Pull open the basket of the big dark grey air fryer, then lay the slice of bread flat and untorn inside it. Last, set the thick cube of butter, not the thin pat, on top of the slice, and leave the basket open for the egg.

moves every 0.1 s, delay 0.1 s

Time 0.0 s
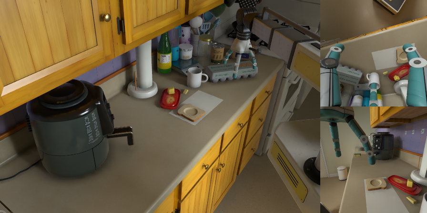C535 R592660557500600500401500486142t500418647i571541647m429541647e599599532

hold
R494500495500501501500t500504500i497498500m503498500
R484500488500502503500t500507500i494497500m506497500
R471500479499504505500t500510500i492495500m508495500
R461499472498505507500t500510500i491495500m509495500
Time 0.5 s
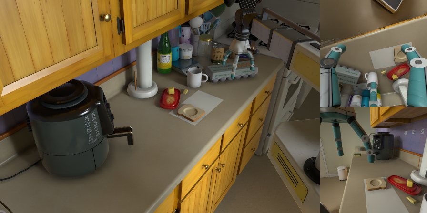C535 R588660554497600500401497488136t500424647i566538647m434538647e597599531

R456499468498506508500t500509500i491495500m509495500
R454498466498506508500t500507500i491495500m509495500
R454498466498506508500t500505500i491495500m509495500
R454497466498506508500t500505500i491495500m509495500
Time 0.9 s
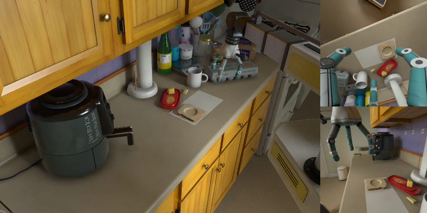C535 R570660541487599498401487497112t500435647i555532647m445532647e588599520

R454497467497507508500t500506500i491495500m509495500
R454496466497506508500t500507500i497498500m503498500
R454496467497506508500t500508500i497498500m503498500
R455495466497506509500t500502500i499500500m501500500
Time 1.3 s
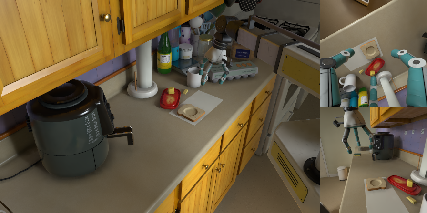C535 R551659527476597497403476506094t500443647i547527647m453527647e578599509

R455495467497506509500t500504500i488493499m512493499
R455494467497506508500t500498500i499500500m501500500
R454494467496506508500t500502500i500500499m500500499
R454493466496506508500t500502500i499499500m501499500
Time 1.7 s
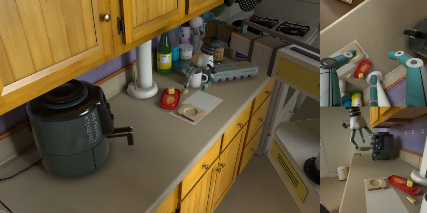C535 R532657514465594495407467516085t500445647i541524647m458524647e568599497

R454493467496505508500t500504500i502501500m498501500
R455492466496505508500
R454492467495505508500
R455491467495506508500
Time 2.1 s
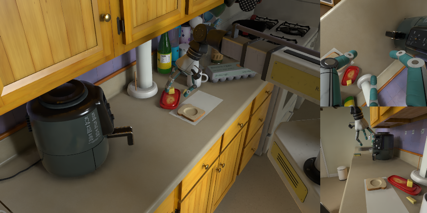C535 R513654500455589493413458525085t500449647i544525647m456525647e558599486

R454491467496506508500
R455490466496505508500
R460491470496504507500
R468492477496503506500
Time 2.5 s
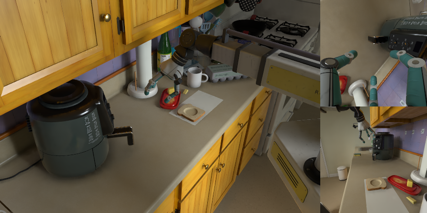C535 R494650486445583492420451534086t500449647i544526647m456526647e547599476

R477494484497502504500
R485496489498502503500
R492498494
hold
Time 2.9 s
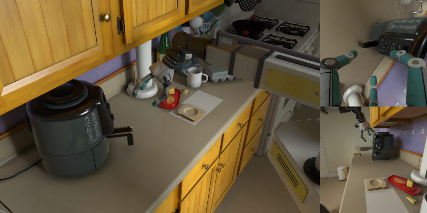C535 R485648480441580491424448539086t500449647i544526647m456526647e541599470

R500499500
hold
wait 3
R500503500e500503500
R500508500e500508500
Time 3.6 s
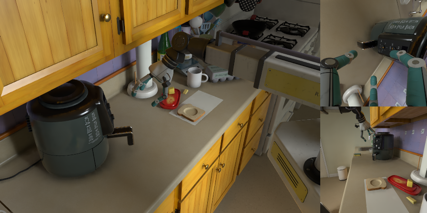C535 R485648480440580491424448539086t500449647i544526647m456526647e541599470

R500515500e500515500
R500521500e499520500
R500526500e498523500
R500531500e496524500
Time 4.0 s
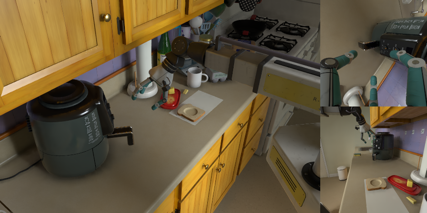C535 R485653480441580491424448539086t500449647i544526647m456526647e541604470

R500530500e497524500
R500528500e499524500
R501528500e500524500
R501527500e500524500
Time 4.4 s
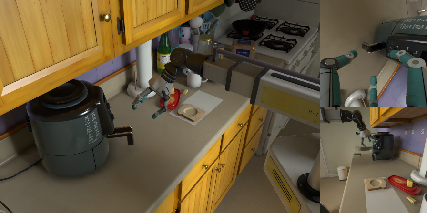C535 R485664480442581491423449539086t500449647i544526647m456526647e540614470

R500527500e500524500
R500528500e499524500
R500527500e499524500
R500528500e499524500
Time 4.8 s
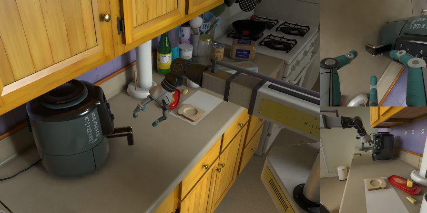C535 R485674480442581491423449539086t500449647i544526647m456526647e540624470

R500528500e499524500
R500527500e499524500
R500527500e500524500
R500528500e499524500
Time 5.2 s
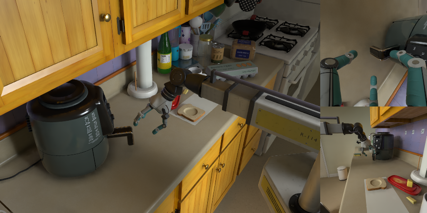C535 R485684480442581491423449539086t500449647i544526647m456526647e540634470

R500526500e500524500
R500522500e502524500
R501516500e503519501
R501509500e502510501
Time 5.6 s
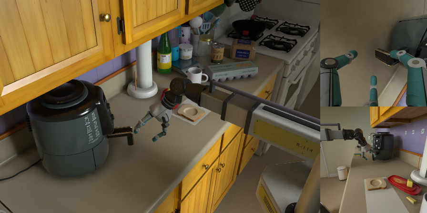C535 R485694480441580491424448539086t500449647i544526647m456526647e540644470

R500502500
hold
hold
hold
R491500499
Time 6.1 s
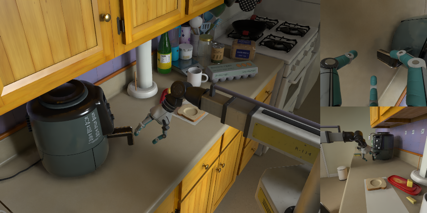C535 R485696480440580491424448539086t500449647i544526647m456526647e541647470

R481500497
R470500494
R465500493500499500500t500501500i499499500m501499500
R467500494t500505500i496497500m504497500
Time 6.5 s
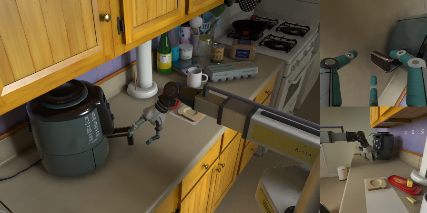C535 R476696478441580491424448539086t500449647i544526647m456526647e535647469

R475500496t500508500i493496500m507496500
R484499497t500510500i491495500m509495500
R490499498t500511500i490494500m510494500
R495500499t500511500i489494500m511494500
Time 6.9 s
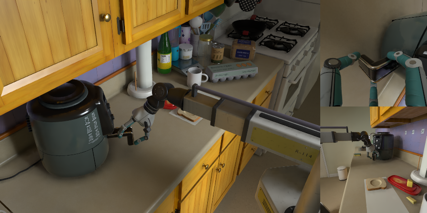C535 R467696477441580490424448538069t500458647i537521647m463521647e524647469

Rt500511500i489494500m511494500
Rt500511500i489494500m510494500
Rt500505500i488494500m510494500
Rt500507497i490496496m509495496
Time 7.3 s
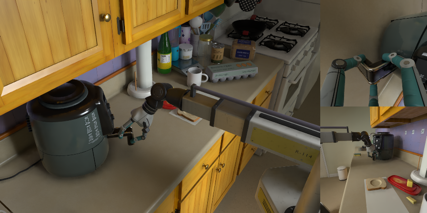C535 R466696476441580490423448538046t500470648i528514648m473516648e523647468

Rt500514494i483494492m518490491
R500500501t500520491i477492487m525485485
R503499502t500518492i479495490
R508499503t500518493i480497493m528483485
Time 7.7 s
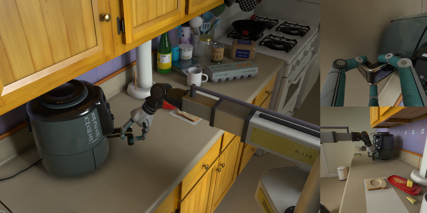C535 R466696476441580490423448538035t500475645i521506643m474515647e523647468

R516499505i483501495m526483486
R526499507i483502495
R536499509i483503495m526481486
R542499511i484505495m526482485
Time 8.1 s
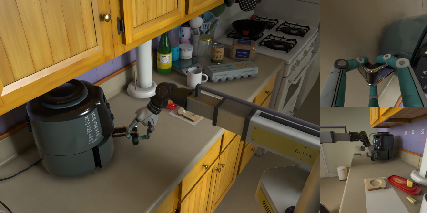C535 R472696477441580489423448538032t500477645i519505643m473515647e528647469

R547499511
R550499511i483507495m526481485
R550500511
R550500511t499514494i483508496
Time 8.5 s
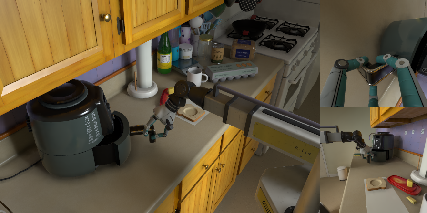C535 R491696480441580489423448538032t500478645i518505643m473515647e544647470

R550499511t499513494i484509495
R550500511
R545500510t499512495i484511496m527480484
R537500509
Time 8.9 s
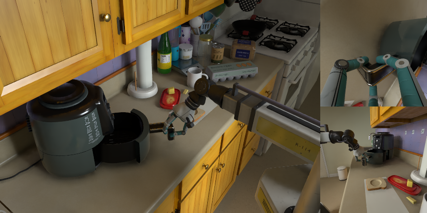C535 R510696483441580489423448538031t500478645i518505643m472514647e562647471

R527500507
R518500505
R510500504
Rt499512495i486511497
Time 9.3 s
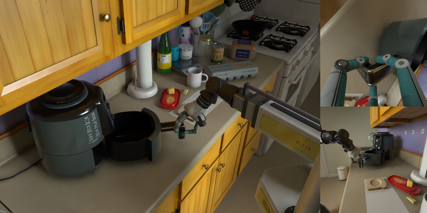C535 R520696485441580489423448538031t500478645i518505643m472514647e572647472

R502500502t499512495m527480483
Rt499511495
Rt499511495i487511497
Rt499508496i491505498m522484488
Rt500503499i497502500m508494497
Rt500499500i500501500m500500501
Ri500501500m499500500
Rt500499500i501502500
